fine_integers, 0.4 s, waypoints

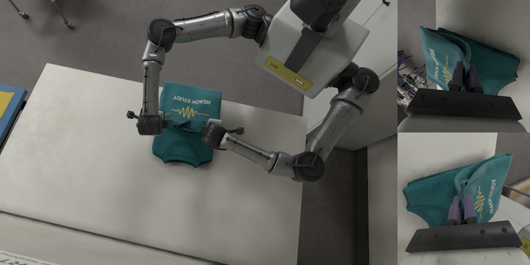R 550 -314 167, -41 -22 -89, -77 -43 46, 8. L 440 -113 167, -40 -22 -89, 78 43 -46, 10. Base. Camera 787 30 1138, -29 -18 -94, -60 80 3
55026,-31358,16690,23339,-13740,-3403,755,43999,-11347,16735,-14391,-24442,5904,989,0,0,0

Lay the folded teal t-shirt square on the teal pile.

57358,-30065,13293,23048,-13511,-3623,420,46290,-10059,13336,-14194,-24201,6443,546,-2,18,0
